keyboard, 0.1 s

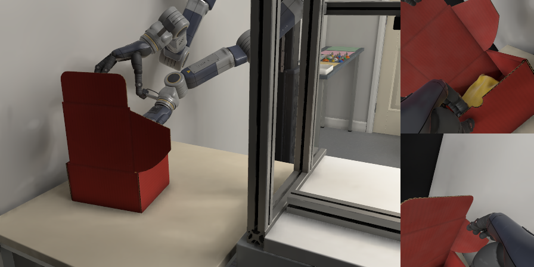R -220 241 1048, -20 91 -36, -94 -29 -20, 93, tips 15 -6 125, 21 102 125, 4 103 126, -12 102 122, -28 101 104. L -178 447 1111, -15 94 -30, 44 34 83, 0, tips 14 -42 122, 17 -55 124, 3 -55 124, -13 -53 122, -27 -57 108. Base. Camera 549, -1 34 94, 100 3 0

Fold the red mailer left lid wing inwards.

R> d7 s5 i1 q3 j1 x9 middle 0 -4 0 ring 0 -3 0 little 0 -2 0 L> ring 0 -1 1
